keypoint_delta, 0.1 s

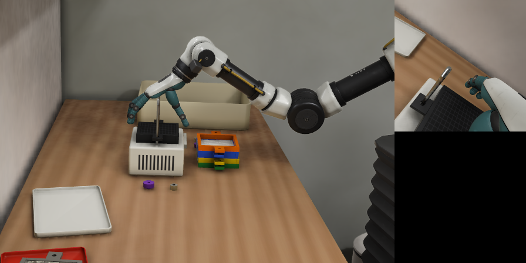R -80 504 1661, -1 100 -7, -100 -1 -5, 96, tips 16 -26 116, 21 122 115, 4 117 118, -13 116 116, -27 110 98. Base. Camera 623, 1 30 95, 100 -5 0

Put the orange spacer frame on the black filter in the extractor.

R499461500501500501501500501t499500499i500498501m500502498r500504498l499506495 B500500500
